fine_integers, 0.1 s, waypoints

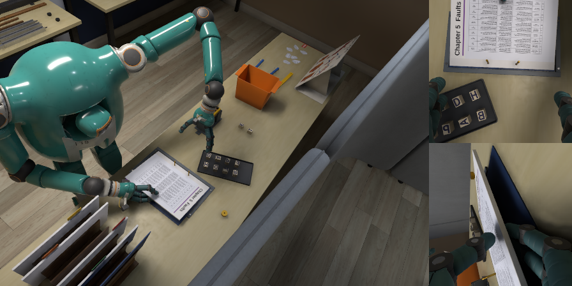R 380 100 35, 48 77 -41, -21 -35 -91, 10, tips 0 -15 145, 12 11 146, -12 13 146. L 331 343 174, 9 -35 -93, -97 -22 -1, 126, tips 0 75 145, 12 -74 147, -12 -74 147. Base. Camera 870 -216 1152, -38 49 -78, 65 75 15
38049,10038,3545,-19382,5440,-3611,953,0,-1485,14474,1152,1089,14564,-1152,1267,14625,33141,34316,17394,22543,-17975,4360,12610,0,7514,14545,1151,-7404,14655,-1151,-7404,14655,0,0,0

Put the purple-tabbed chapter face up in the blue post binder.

37240,8414,3184,-19492,5502,-3615,1798,0,-1769,14526,1151,1807,14603,-1151,1771,14571,33124,34256,17461,22541,-17978,4365,12610,0,7514,14544,1151,-7404,14655,-1151,-7404,14655,-75,47,-1
